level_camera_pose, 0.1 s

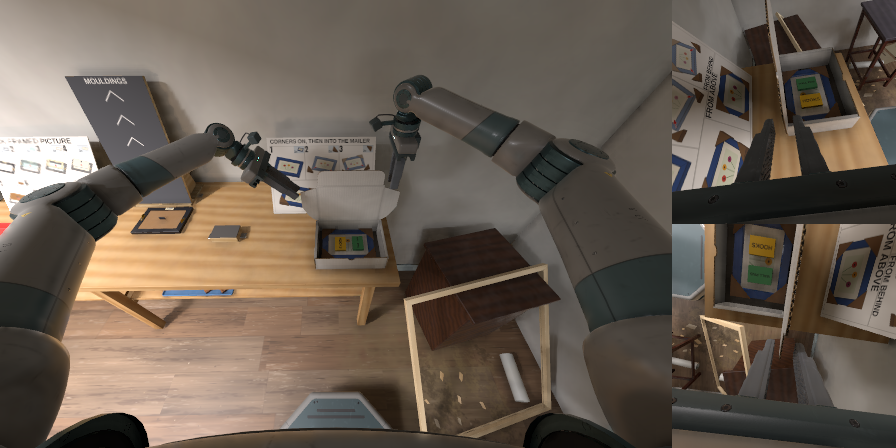R 183 468 598, 0 100 0, -2 0 100, 27. L -135 503 590, 71 71 1, 2 0 -100, 26. Base. Head 0 48. Camera 713, 0 75 66, 100 0 0
R546617399500600500498500600027 L466626397571571501502500400026 B500500500 E500500

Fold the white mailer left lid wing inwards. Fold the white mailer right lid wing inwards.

R546619399500600500499500600027 L468627398
